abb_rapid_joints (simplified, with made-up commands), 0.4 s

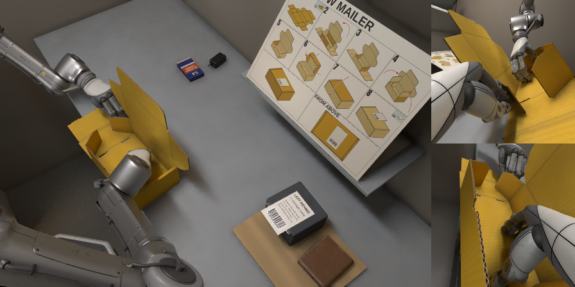R joints 44 46 -93 117 14 -38 49, 441 -44 808, -1 3 -100, 50 87 2, 86, tips 10 0 134, 25 103 135, 7 102 135, -11 103 131. L joints 28 59 -80 93 13 34 30, 485 173 828, 15 -61 -78, -24 74 -63, 0, tips 18 -47 133, 25 -56 136, 6 -52 134, -11 -56 132. Torso joints 822. Base. Camera 312 -652 1772, 32 49 -81, 82 -57 -2
T_ROB_R: MoveAbsJ [44.2,46.3,-93.4,116.6,14.0,-38.0,48.5], v10, fine, tool0;
T_ROB_R: g_MoveTo 86.3;
T_ROB_R: Set_thumb [10.3,-0.1,134.0];
T_ROB_R: Set_index [24.8,102.7,135.5];
T_ROB_R: Set_middle [6.6,102.1,135.2];
T_ROB_R: Set_ring [-11.4,103.1,130.9];
T_ROB_L: MoveAbsJ [27.7,59.4,-80.1,92.6,12.6,34.2,30.3], v10, fine, tool0;
T_ROB_L: g_MoveTo 0.0;
T_ROB_L: Set_thumb [18.1,-47.3,132.9];
T_ROB_L: Set_index [24.7,-55.6,135.6];
T_ROB_L: Set_middle [6.1,-51.5,134.0];
T_ROB_L: Set_ring [-11.1,-55.7,131.6];
Set_torso [821.7];
Set_base [0.0,0.0,0.0];

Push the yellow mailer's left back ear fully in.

T_ROB_R: MoveAbsJ [44.3,45.6,-94.0,115.1,15.1,-37.4,48.2], v20, fine, tool0;
T_ROB_R: g_MoveTo 86.9;
T_ROB_R: Set_thumb [11.2,3.5,134.5];
T_ROB_R: Set_index [24.9,103.6,135.6];
T_ROB_R: Set_middle [6.5,111.1,136.4];
T_ROB_R: Set_ring [-11.5,102.9,130.9];
T_ROB_L: MoveAbsJ [31.4,59.3,-85.0,100.6,5.1,24.5,31.8], v200, fine, tool0;
T_ROB_L: Set_thumb [18.1,-46.3,132.9];
T_ROB_L: Set_index [24.8,-52.9,135.1];
T_ROB_L: Set_middle [6.7,-53.2,134.7];
T_ROB_L: Set_ring [-11.1,-55.9,131.5];
Set_torso [820.7];
Set_base [0.1,0.0,0.0];
